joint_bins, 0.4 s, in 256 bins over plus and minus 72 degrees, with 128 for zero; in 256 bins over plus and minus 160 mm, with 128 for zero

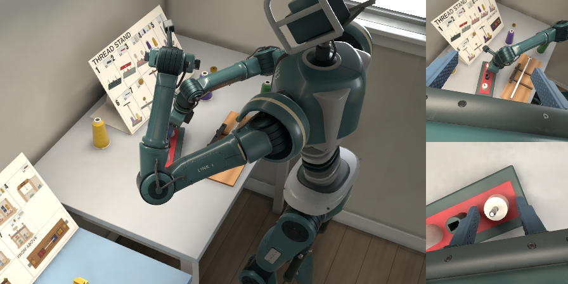R joints 55 8 -75 81 -145 79 52, 513 40 49, 38 9 -92, 29 -96 3, 55. L joints 63 55 -6 127 -77 93 3, 370 191 486, 47 -67 -57, -86 -49 -14, 110. Torso joints 480. Base. Camera -412 1210 1404, 39 -61 -69, -84 -55 1

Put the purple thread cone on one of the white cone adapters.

133 129 132 136 133 137 129 128 128 128 128 128 128 128 128 255 128 128 128 128
